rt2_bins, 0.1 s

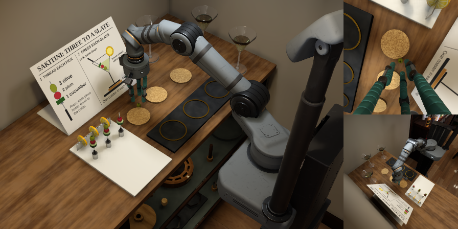R 665 -29 54, -1 0 -100, 43 90 -1, 34. Camera -268 945 1369, 42 -54 -73, -78 -62 1

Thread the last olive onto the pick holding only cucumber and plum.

0 128 128 128 128 128 132 188
